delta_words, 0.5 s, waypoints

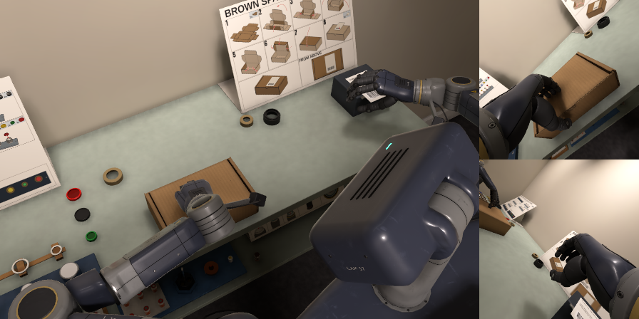R 281 824 892, -69 69 21, -69 -72 12, 29, tips 15 24 124, 21 69 125, 4 69 125, -13 69 122, -27 71 109. L -98 885 604, -6 99 15, 32 16 -93, 66, tips 15 -6 125, 21 -87 125, 4 -88 125, -13 -87 122, -27 -89 109. Base. Camera 1758, -2 76 65, 100 2 0

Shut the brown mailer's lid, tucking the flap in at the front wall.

R right 118 down 4 away 51 tipaway 1 cw 17 tipleft 8 open 1t500500500i500500500m500500500r500499500l500499500 L right 1 down 4 tipnear 1 tipright 1 close 1t500499500i500500501m501503501r500499500l500500500 B500500500
